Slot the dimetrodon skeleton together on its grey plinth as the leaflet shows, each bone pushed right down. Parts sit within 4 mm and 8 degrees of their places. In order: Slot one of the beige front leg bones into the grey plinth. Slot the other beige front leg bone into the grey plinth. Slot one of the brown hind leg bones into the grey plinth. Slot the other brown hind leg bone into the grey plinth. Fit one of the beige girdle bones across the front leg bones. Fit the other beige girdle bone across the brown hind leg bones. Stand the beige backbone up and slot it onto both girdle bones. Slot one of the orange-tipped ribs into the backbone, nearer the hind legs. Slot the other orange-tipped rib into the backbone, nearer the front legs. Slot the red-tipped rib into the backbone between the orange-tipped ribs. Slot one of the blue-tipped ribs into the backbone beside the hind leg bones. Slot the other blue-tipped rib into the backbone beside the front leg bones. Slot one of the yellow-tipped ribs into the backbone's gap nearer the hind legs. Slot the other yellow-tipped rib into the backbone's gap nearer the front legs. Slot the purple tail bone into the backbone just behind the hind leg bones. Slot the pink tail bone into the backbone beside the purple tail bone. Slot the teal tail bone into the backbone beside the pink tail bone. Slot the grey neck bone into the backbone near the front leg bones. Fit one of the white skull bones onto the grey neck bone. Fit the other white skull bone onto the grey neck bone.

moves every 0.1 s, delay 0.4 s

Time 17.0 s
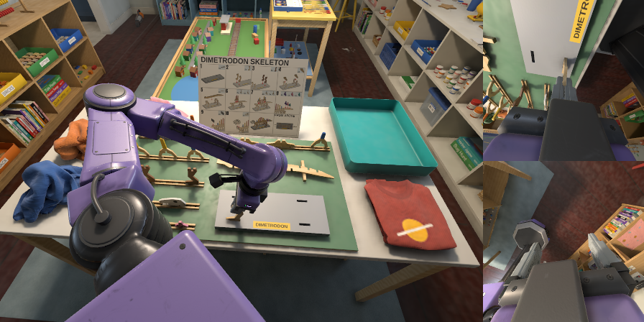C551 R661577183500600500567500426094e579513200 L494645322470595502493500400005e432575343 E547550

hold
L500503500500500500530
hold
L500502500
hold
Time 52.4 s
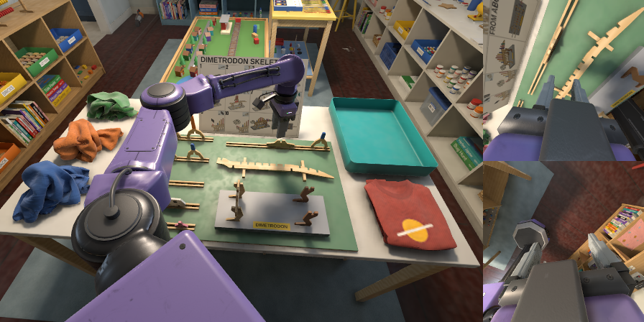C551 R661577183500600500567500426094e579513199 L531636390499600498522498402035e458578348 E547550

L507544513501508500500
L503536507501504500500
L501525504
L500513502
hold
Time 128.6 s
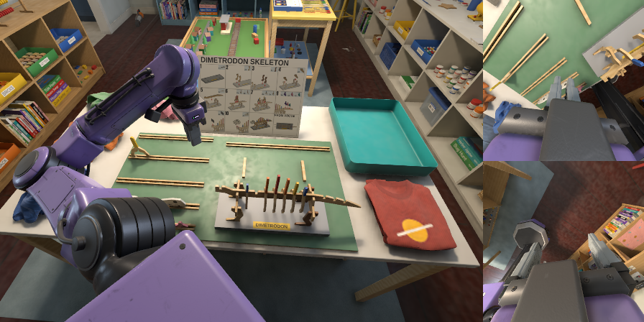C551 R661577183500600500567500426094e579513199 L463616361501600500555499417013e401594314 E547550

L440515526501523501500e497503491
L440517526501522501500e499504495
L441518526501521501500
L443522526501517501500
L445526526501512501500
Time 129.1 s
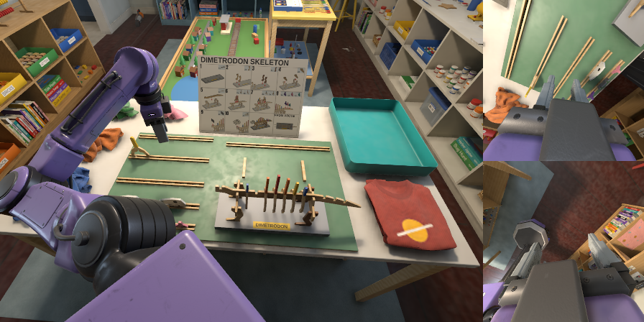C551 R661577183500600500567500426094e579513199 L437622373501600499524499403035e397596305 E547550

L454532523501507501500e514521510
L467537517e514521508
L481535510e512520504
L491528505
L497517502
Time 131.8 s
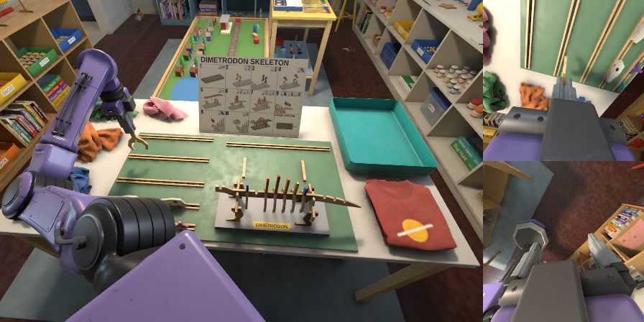C551 R661577183500600500567500426094e579513199 L410626384499600501505501400005e398599305 E547550

L548469464499477499500
L550473463499477499500
L552476463499477499500
L553479463499476499500e502473504
L555482464499476499500
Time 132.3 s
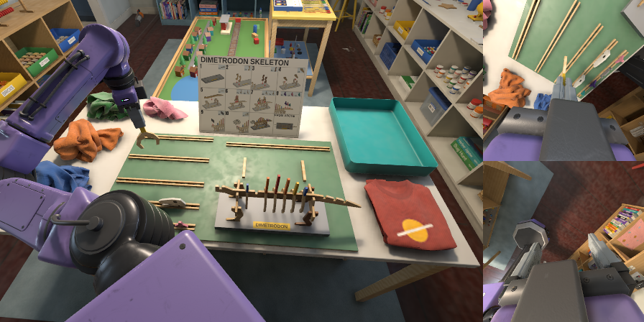C551 R661577183500600500567500426094e579513199 L428608370499600501538502408005e392582299 E547550

L556486464499476499500e507479515
L557490465499477499500e510481521
L558493467499477499500e513485528
L560497468499477499500e519489537
L561502470499477499500e526499547
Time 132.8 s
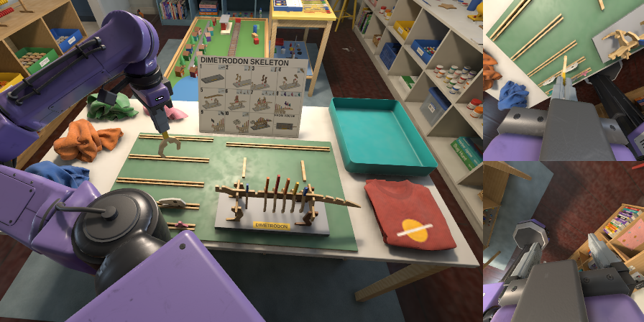C551 R661577183500600500567500426094e579513200 L451598354499600501568501427005e391569299 E547550

L562506472500477499500e534513556
L562511475500476499500e544522561
L562517478500476499500e550525558
L559524482500478499500e552522550
Re500499499 L556532487500480499500e550518539
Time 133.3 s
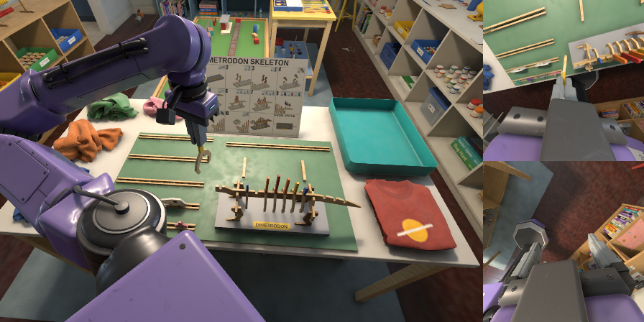C551 R661577183500600500567500426094e579513200 L477597340499600500589501454005e398563313 E547550

L547539491500485499500e540516527
L534542496501490499500
L520539498
L509530500
L503518500500499498500
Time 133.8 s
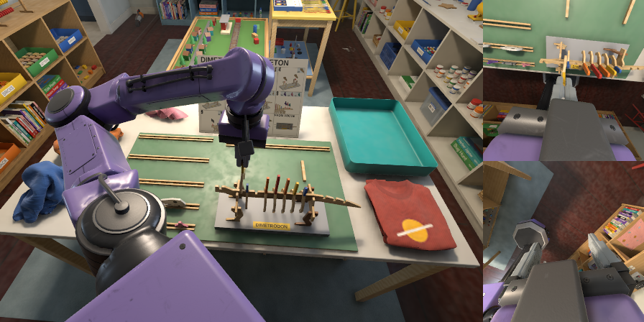C551 R661577183500600500567500426094e579513199 L502607331499600500599501486005e419573336 E547550

L501509500
L500503500
hold
hold
L500503501500501501500
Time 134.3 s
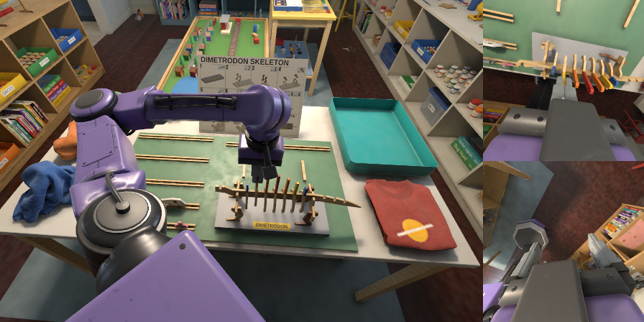C551 R661577183500600500567500426094e579513199 L509620330500600500600500492005e427577340 E547550

L501506501500502501500
L501510500
L500512500
L500514500
L500514500
L500512500
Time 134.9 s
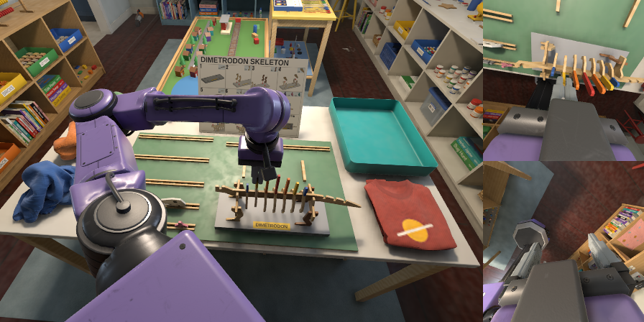C551 R661577183500600500567500426094e579513199 L509621331500600500600500491005e427577340 E547550

L500509500
hold
L500508501500500500500
L500508501
hold
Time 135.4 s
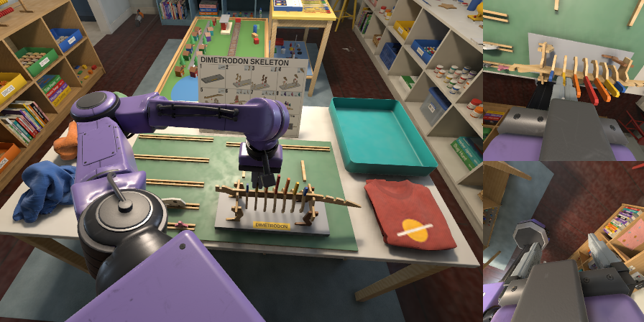C551 R661577183500600500567500426094e579513199 L509626331499600500600501491005e426578340 E547550

hold
L500505500499500500510
L500501501499500501508
L500490501500500500500
L499480500500501500500
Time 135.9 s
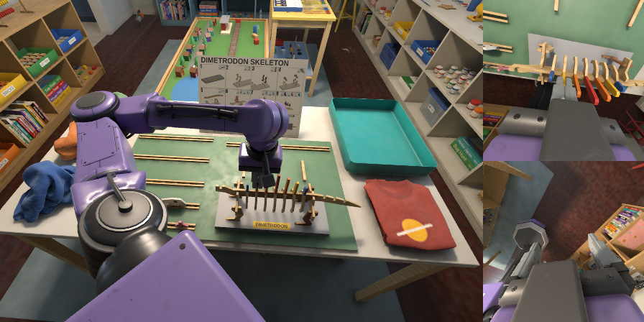C551 R661577183500600500567500426094e579513200 L509627331500600501600500490005e426578341 E547550

L492472500500506500500
L484467502500513500500
L473469506500518500500
L465474508500521500522
L460480508500521500500
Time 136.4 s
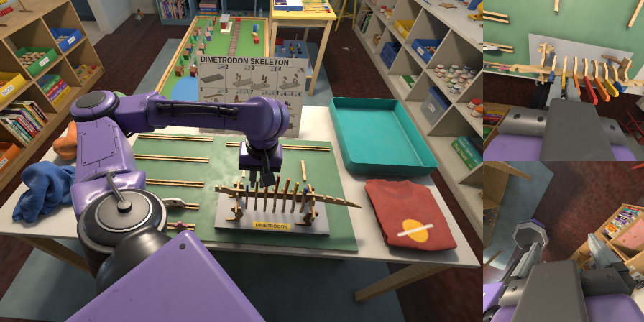C551 R661577183500600500567500426094e579513199 L509625331499600500600501490013e426577340 E547550

L461483507500520501500
L468488506500514501500e473488473
L478492504500508501500
L488497503
hold
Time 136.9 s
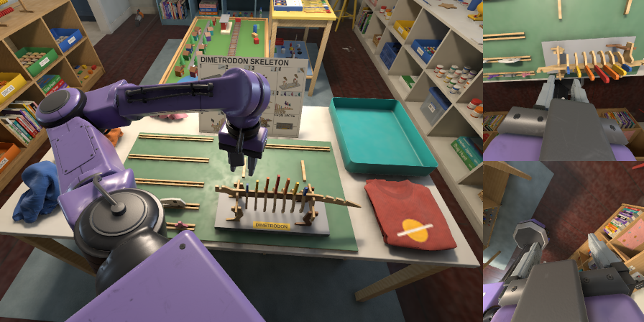C551 R661577183500600500567500426094e579513199 L498612333500600501594500466035e415572333 E547550

hold
hold
hold
B499500500
B490500500
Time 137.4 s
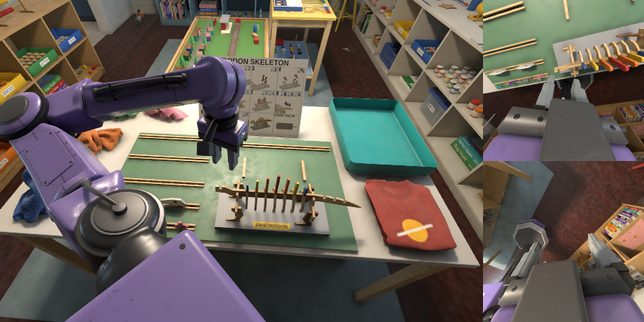C551 R661577183500600500567500426094e579513199 L489609335500600501589501454035e407569325 E547550

B475500501
L498498497 B461499508
B453498514
L495498497500501499500 B452498512
B460498510
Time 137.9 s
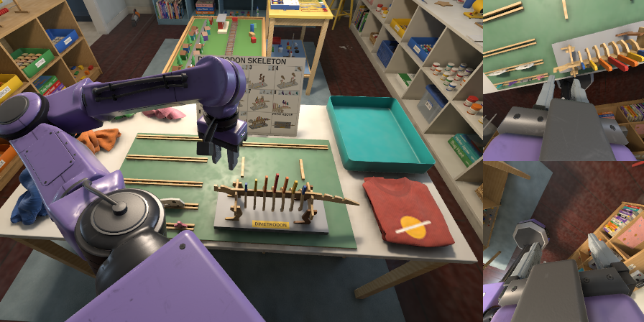C551 R661577183500600499567500426094e579513199 L488609335499600500589501454035e406568324 E547550

B474498509
hold
hold
hold
hold
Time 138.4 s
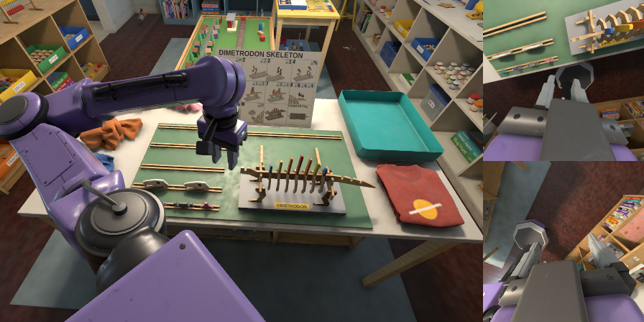C551 R661576183501600500567500426094e582513201 L489609335500600501588500453035e410569327 E547550

hold
hold
hold
hold
hold
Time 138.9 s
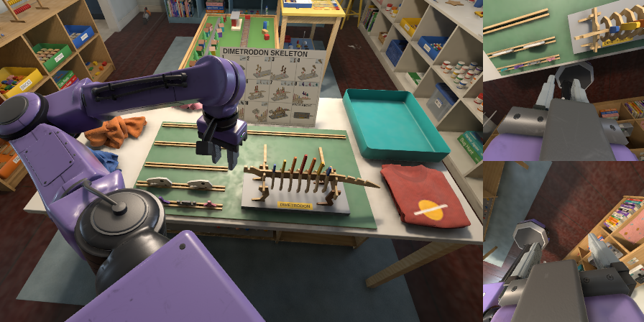C551 R661577183500600500567500426094e579513199 L488609335500600500588500453035e406569324 E547550

hold
hold
L493503502500501500500 B500500500
L486507505500503500500
L474511509500509500500
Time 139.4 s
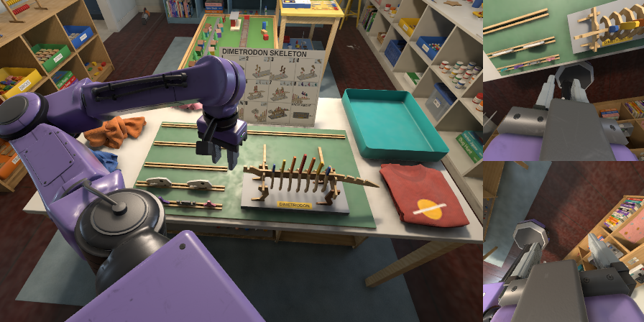C551 R661577183500600500567500426094e579513199 L488609335500600500588501453035e406569325 E547550

L465513511500515500500
L458514512500520500500
L457514512500522500500
L457514511500523500500
L458515509500523500500
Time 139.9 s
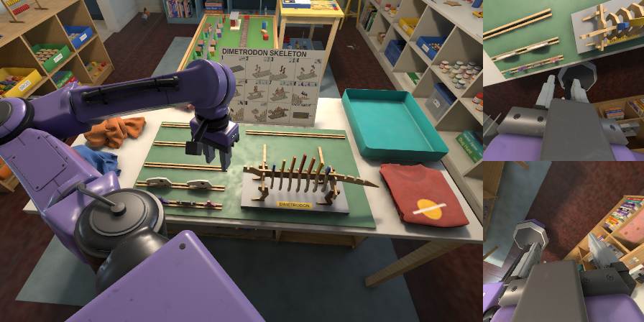C551 R661577183500600500567500426094e579513199 L483612337500600500585500448035e403568320 E547550

L458518507500523501500
L459521505500523501500
L460524503500523501500
L463527501500523500500
L466530499500523500500
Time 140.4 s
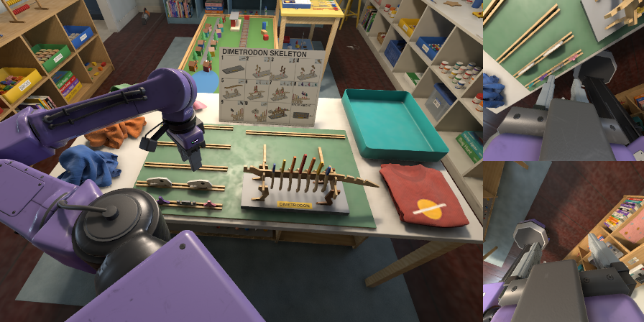C551 R661577183500600500567500426094e579513199 L464618342500600500563500423035e392570302 E547550

L469533497500523500500
L471536495501523501500
L474538493501523501500
L477540492500522501500e501509473
L480541492500521500500e498484481
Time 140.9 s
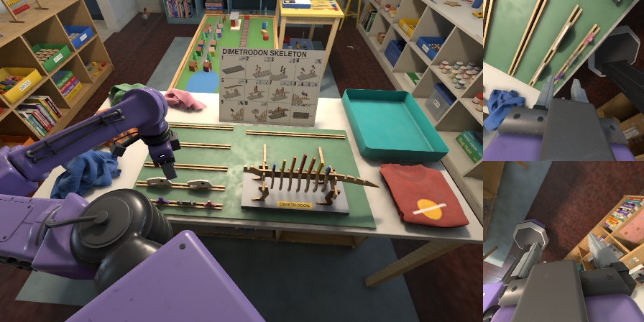C551 R661577183500600500567500426094e579513199 L448630343501600500533500405035e388579285 E547550

L484543493500517500500e497478490
L488542494501511500500e498481497
L493534496501506500500e499489502
L496523498e499491504
L499512499
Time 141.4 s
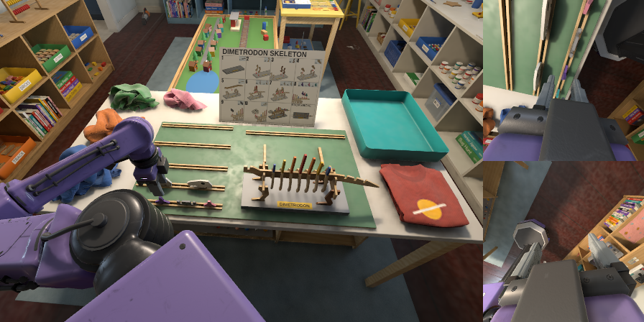C551 R661577183500600500567500426094e579513199 L437647340500600500500500400035e388585273 E547550

hold
hold
hold
L500500500500500500465
hold
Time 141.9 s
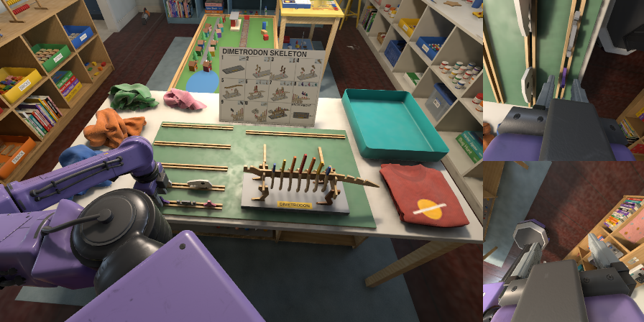C551 R661577183500600500567500426094e579513199 L435659339500600500492500400035e388580273 E547550

hold
hold
L500499499
L500492500e499490501
L501482500
L510468503499498500500
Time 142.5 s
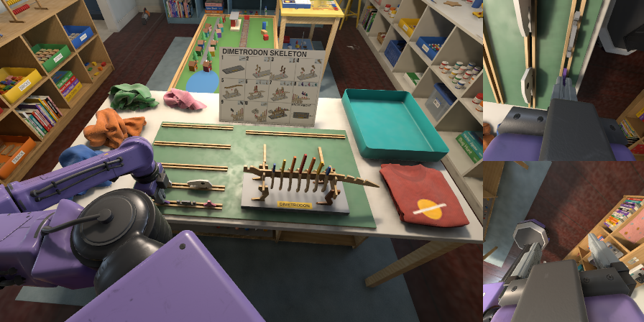C551 R661577183500600500567500426094e579513199 L435659339500600501492501400005e388580273 E547550

L520458507500496500500
L535456513500491500500
L546460517500487500500
L555467520499482500500
L559471521499479500500
L561475521500478499500
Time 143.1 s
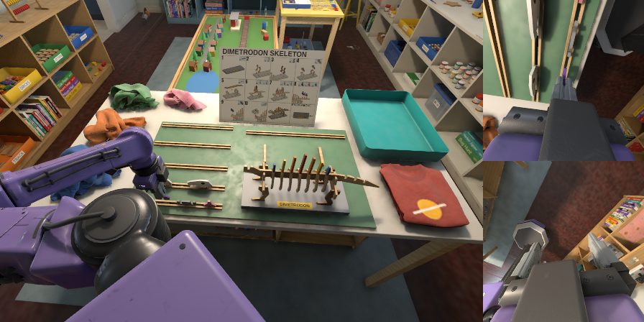C551 R661577183500600500567500426094e579513199 L437650340500600501494501400005e388574275 E547550

L562477520501478499500
L563479518501477499500
L564480517500477499500
L564481516500477499500
L565482516500477499500
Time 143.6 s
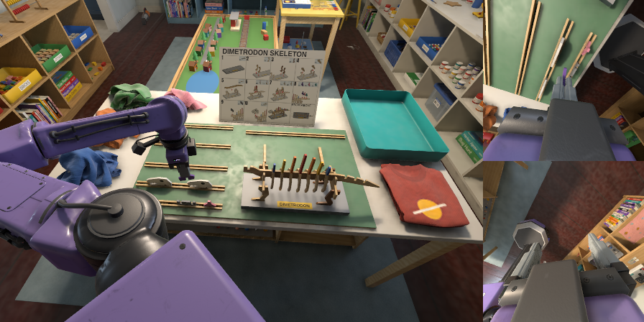C551 R661577183500600500567500426094e579513199 L460635348499600500520500402005e392568300 E547550

L565483514500477500500
L566484512501477500500
L566485510501478500500
L567485508501478499500
L566486506501477499500
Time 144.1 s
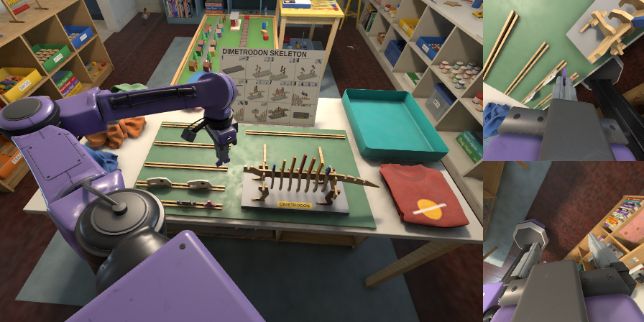C551 R661577183500600500567500426094e579513199 L488626355500600500552500415005e409571327 E547550

L567486504501477499500
L567488501501477499500
L567488498501477499500e565494511
L567490494501477499500e564494505
L566492490501477499500e563493499
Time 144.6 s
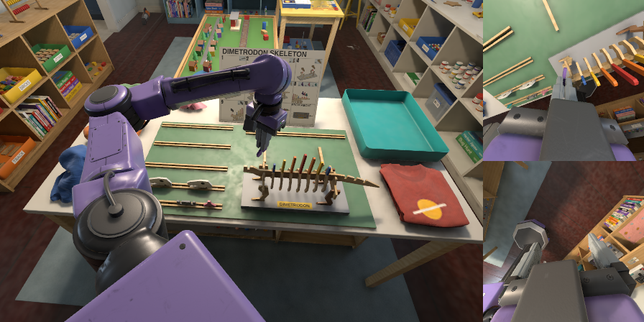C551 R661577183500600500567500426094e579513199 L517619360500600500578500437005e436576344 E547550

L565494485501478499500e563492495
L564498481501479499500e561492490
L561504475501483499500e558496487
Re500499500 L556512472501487499500e552501484
L543523474e539509487
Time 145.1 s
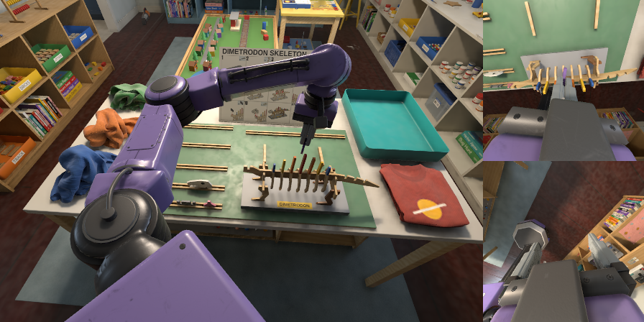C551 R661577183500600500567500426094e579513199 L547615358499600500595500468005e465574348 E547550

L528532480
L514530489500499499500
L505524496
L500514500
hold
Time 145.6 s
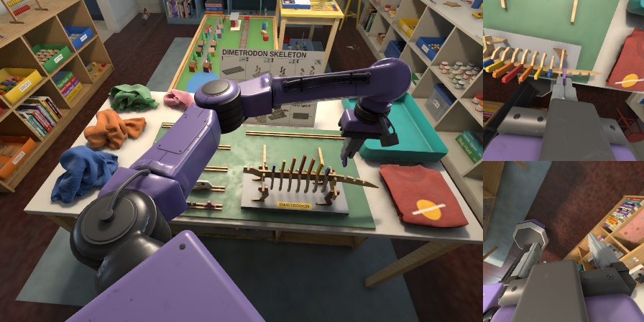C551 R661578183500600500567500426094e579513199 L572618347499600500600501491005e489573343 E547550

hold
hold
hold
L500503501
L499506501
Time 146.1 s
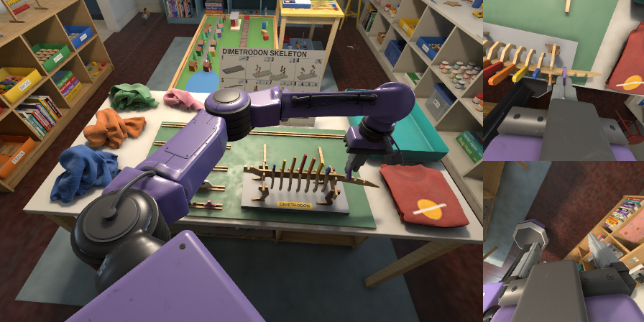C551 R661577183500600500567500426094e579513199 L576627344500600500600500492005e492577341 E547550

L499509500
L499511500
L500512500
L500512500e500510499
L500510500e500509499
L500508500e500505500
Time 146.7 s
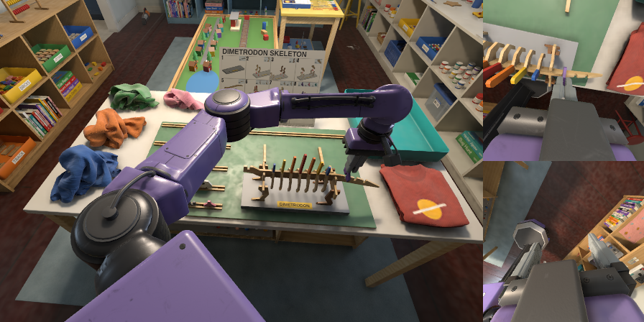C551 R661577183500600500567500426094e579513199 L576628344500600500600500492005e492577341 E547550

Le499502500
hold
hold
hold
hold
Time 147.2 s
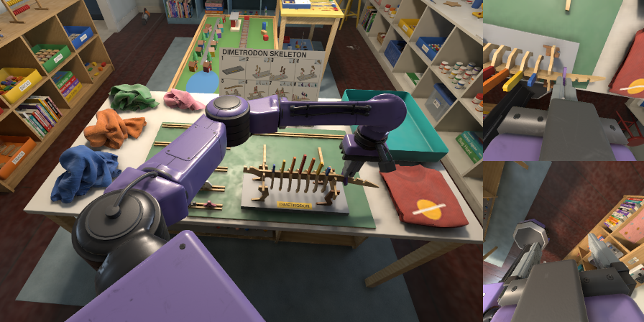C551 R661577183500600500567500426094e579513199 L576633344500600500600500492005e492581341 E547550

L500501500500500500511
hold
hold
hold
L499498500
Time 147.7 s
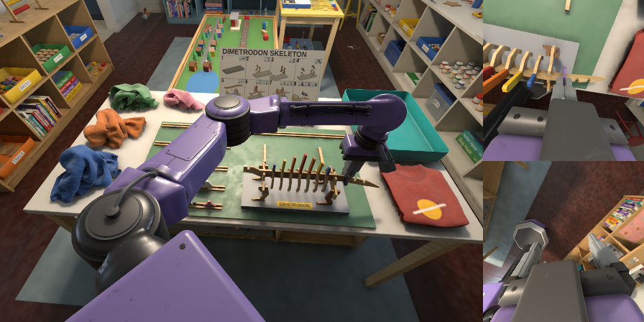C551 R661577183500600500567500426094e579513199 L576633344500600500600500492005e492580341 E547550

L499492500
L498483500500501500500
L492470501500504500500
L482459501500508500500e484482508
L469457501500513500500e472484511
L458462501500518501500e462489513
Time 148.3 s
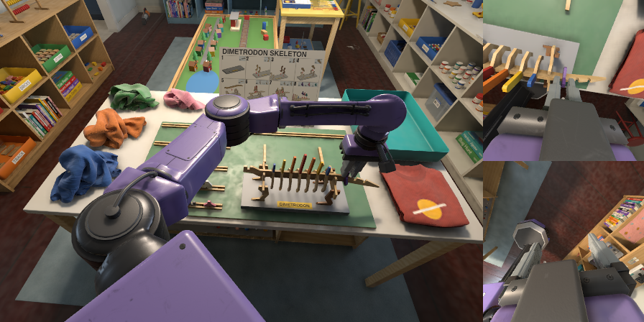C551 R661577183500600500567500426094e579513199 L576633344500600500600500492016e492580341 E547550

L450472502500521501500
L447479502500523501500
L445487502499523501500
L444492501499523501500
L443497500499523501500e447505502
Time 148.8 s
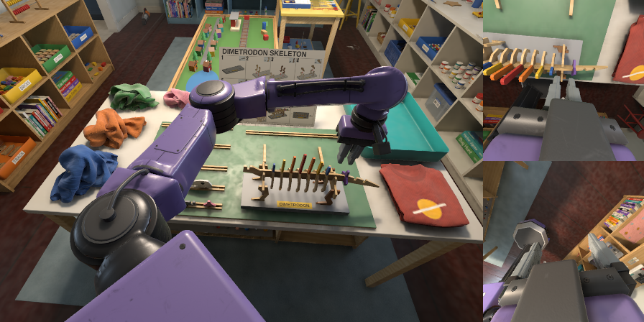C551 R661577183500600500567500426094e579513199 L566617345501600501598500478016e483574345 E547550

L442502499500523501500e446507499
L442506499500523502500e446508494
Re499501500 L443510498500523502500e445507490
L444514497499523501500
L445518496499523501500
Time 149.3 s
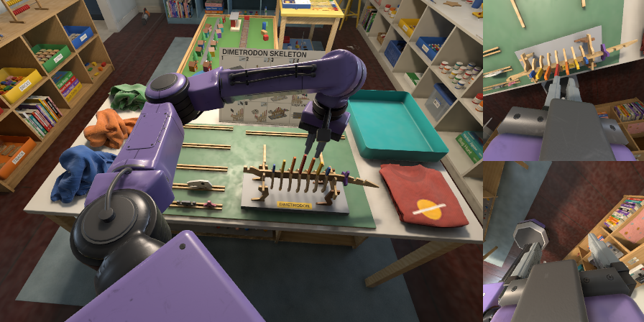C551 R661577183500600500567500426094e579513199 L543612345501600501585499447016e460573349 E547550

L446522495499523501500
L448524495500523501519
L450527494500523501500
L451529493500523501500
L453532492500523501500
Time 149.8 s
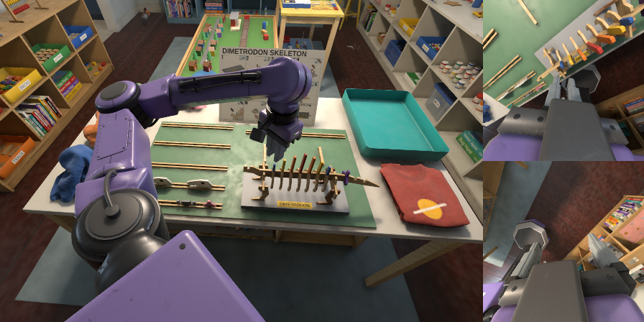C551 R661577183500600500567500426094e579513199 L518615345501600501561500421016e435575344 E547550

L455534491500522501500e463486465
L458536491500522501500
L459538490500522501500
L461542489500521500500
L464545488500519500500
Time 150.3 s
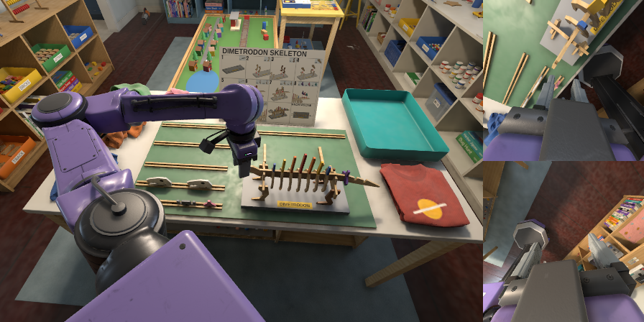C551 R661577183500600500567500426094e579513199 L496627342500600501531501405035e413573331 E547550

L470545489500513500500
L478542491500508500500
L488532495
L495523498
hold
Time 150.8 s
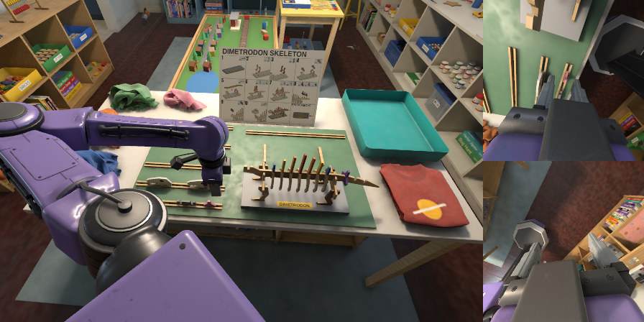C551 R661577183500600500567500426094e579513199 L479646338500600501499501400035e401568317 E547550

L500505500
hold
hold
hold
L500500500500500500465
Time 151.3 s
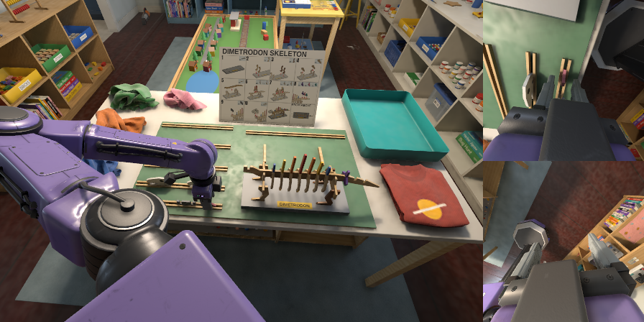C551 R661577183500600500567500426094e579513199 L473659336500600501492501400035e400568316 E547550

hold
hold
hold
hold
hold
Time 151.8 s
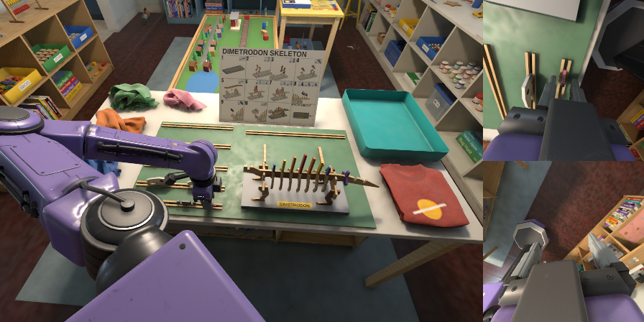C551 R661577183500600500567500426094e579513199 L473659336500600501492501400014e400568316 E547550

L500495500
L500488500
L505477503500498500500
L514466507500495500500
L526459510500491500500
L536458511499485500500
L543461510499481500500
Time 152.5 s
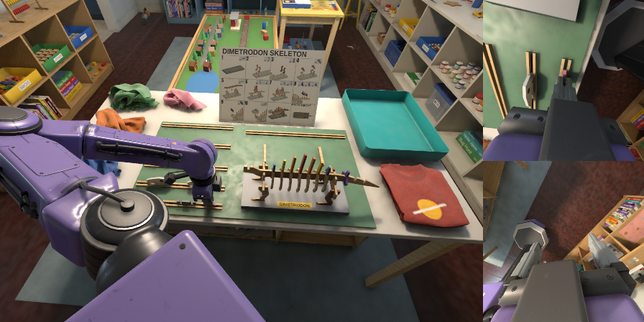C551 R661577183500600500567500426094e579513199 L473658336500600501492501400005e399568315 E547550

L548463507500478500500
L551466504500477500500
L553467500500477500500
L553469497500477500500
L554471495500478500500
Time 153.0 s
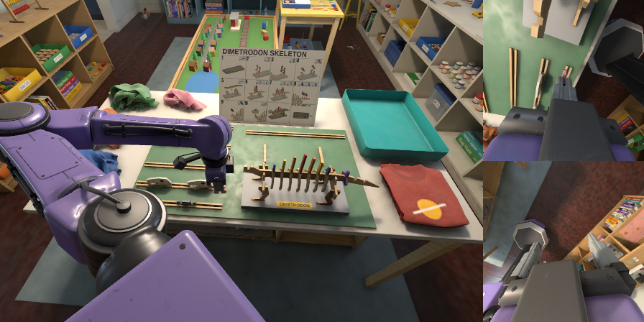C551 R661577183500600500567500426094e579513199 L484642340500600501508501400005e404570322 E547550

L554473493500477500500
L555474492500477499500
L555476491500477499500e559502521
L555477490501477499500
L556479489500477499500
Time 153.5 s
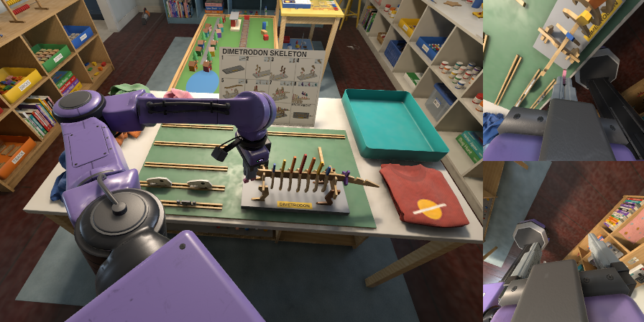C551 R661577183500600500567500426094e579513199 L507627340499600500542501409005e423576338 E547550

L557481490501477499500
L558483491500477499500
L558485493500477499500e560487498
L559488496500477499500e558488494
L559491500501477499500e557491490
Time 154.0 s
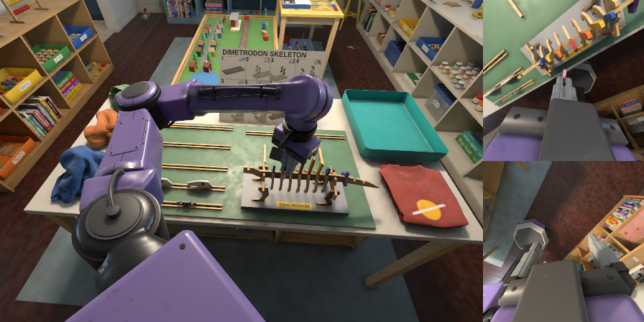C551 R661578183500600500567500426094e579513199 L531617336499600500570501429005e450576348 E547550

L559496505501477499500e553493487
L558503511501477499500e553497483
L554514518500478499500e546502482
L549524525501480498500e541510482
Re500499500 L538534526501484498500e533516484
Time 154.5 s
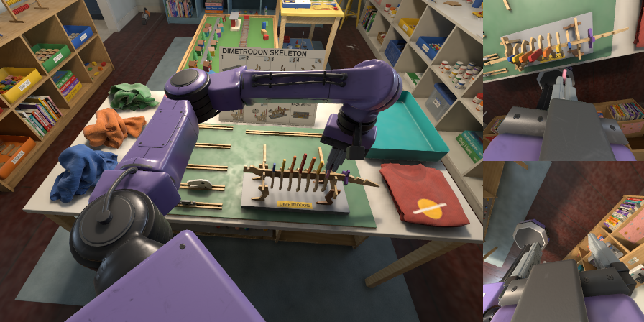C551 R661577183500600500567500426094e579513199 L557610333499600500590501457005e476569347 E547550

L525541522501489499500e522520489
L513539515e510519493
L505530509e502515498
Re500500500 L501519505e499511500
L499510502
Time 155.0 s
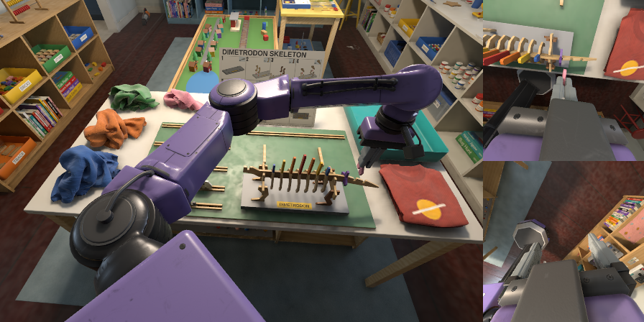C551 R661578183500600500567500426094e579513199 L580617340499600500599501487005e497571339 E547550

hold
hold
hold
hold
L500503500500500499500
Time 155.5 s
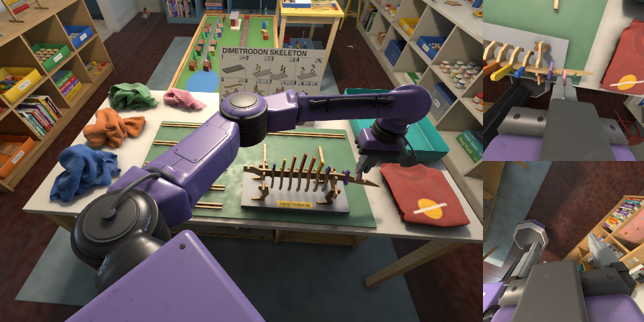C551 R661577183500600500567500426094e579513199 L583628343499600500600501492005e500577337 E547550

L500506500
L500510500
L500513500
L500514500
L500514500
L500511500
